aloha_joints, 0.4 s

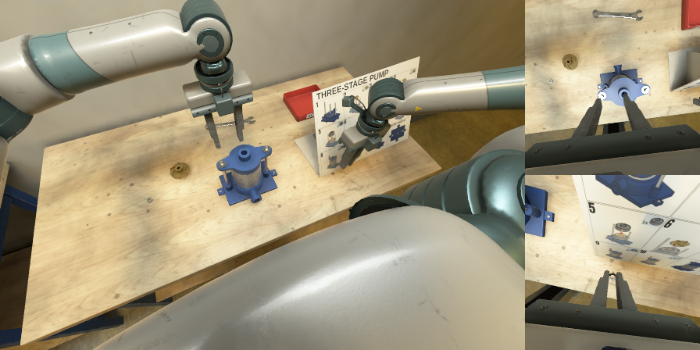R joints 99 91 -127 135 -110 70 -133, 331 -461 96, 0 1 -100, -1 -100 -1, 16. L joints 89 1 -86 101 90 -94 95, 474 -126 254, 0 0 -100, -10 -100 0, 50. Torso joints 841. Base. Head -28 60. Camera 114 -36 689, 44 -23 -87, -47 -88 0
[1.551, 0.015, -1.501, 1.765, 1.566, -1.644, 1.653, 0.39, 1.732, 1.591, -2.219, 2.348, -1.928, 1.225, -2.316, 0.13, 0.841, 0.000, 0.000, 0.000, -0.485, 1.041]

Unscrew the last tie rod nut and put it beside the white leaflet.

[1.501, -0.062, -1.566, 1.702, 1.503, -1.584, 1.666, 0.39, 1.474, 1.647, -2.197, 2.276, -2.095, 1.036, -2.272, 0.00, 0.841, 0.000, 0.000, 0.000, -0.484, 1.041]
